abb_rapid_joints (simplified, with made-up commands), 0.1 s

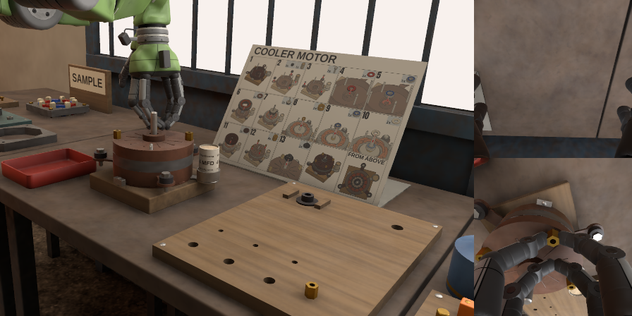R joints -45 7 69 21 39 -129 88, 436 112 102, 1 -17 -98, 100 3 0, 7, tips 18 -11 146, 18 12 146, -18 7 146, -18 -4 146. L joints 20 0 62 46 127 139 35, 522 358 125, 0 0 -100, -31 95 0, 126, tips 19 86 139, 18 -86 139, -18 -86 139, -18 86 139. Torso joints 720. Base. Camera 82 -681 307, 54 79 -30, 83 -55 6
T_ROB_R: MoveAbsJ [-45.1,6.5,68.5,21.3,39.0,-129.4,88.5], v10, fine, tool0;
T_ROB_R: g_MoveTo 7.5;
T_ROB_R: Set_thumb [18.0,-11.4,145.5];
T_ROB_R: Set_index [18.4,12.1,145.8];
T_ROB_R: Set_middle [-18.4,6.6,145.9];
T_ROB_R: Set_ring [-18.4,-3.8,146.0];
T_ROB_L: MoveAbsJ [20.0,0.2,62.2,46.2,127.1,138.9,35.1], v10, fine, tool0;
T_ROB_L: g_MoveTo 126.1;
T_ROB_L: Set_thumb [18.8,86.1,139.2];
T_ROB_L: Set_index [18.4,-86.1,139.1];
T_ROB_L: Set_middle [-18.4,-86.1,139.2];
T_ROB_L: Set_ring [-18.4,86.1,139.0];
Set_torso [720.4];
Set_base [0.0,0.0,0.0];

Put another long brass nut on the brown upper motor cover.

T_ROB_R: MoveAbsJ [-43.7,9.3,68.1,16.8,44.3,-130.7,118.2], v200, fine, tool0;
T_ROB_R: g_MoveTo 0.0;
T_ROB_R: Set_thumb [18.6,0.2,140.2];
T_ROB_R: Set_index [17.4,-6.0,137.7];
T_ROB_R: Set_middle [-18.4,-11.9,136.4];
T_ROB_R: Set_ring [-18.4,15.3,135.8];
T_ROB_L: MoveAbsJ [20.0,0.5,60.9,47.3,127.0,139.0,35.0], v60, fine, tool0;
T_ROB_L: Set_thumb [18.8,86.7,138.9];
T_ROB_L: Set_index [18.4,-86.7,139.3];
T_ROB_L: Set_middle [-18.4,-85.4,139.7];
T_ROB_L: Set_ring [-18.4,86.5,139.1];
Set_torso [723.2];
Set_base [0.0,0.1,0.0];
